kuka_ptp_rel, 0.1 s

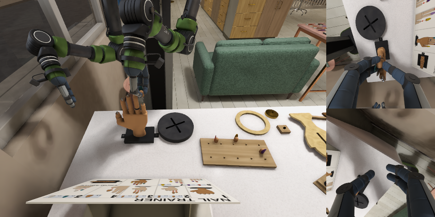R joints 59 -7 126 51 -99 120, 353 -451 172, 20 7 -98, -92 -33 -21, 25, tips 0 -22 146, 12 21 147, -12 21 147. L joints -46 28 100 -10 -92 -167, 485 -170 258, -4 2 -100, 87 -49 -4, 4, tips 0 11 144, 12 -9 146, -12 -11 146. Torso joints 787. Camera 920 -194 584, -70 16 -69, 26 97 -3

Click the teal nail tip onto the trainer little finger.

R: GRIP(25.7)
L: PTP_REL {A1 -0.04, A2 -0.40, A3 -0.33, A4 -0.04, A5 0.70, A6 0.15}
L: GRIP(0.0)
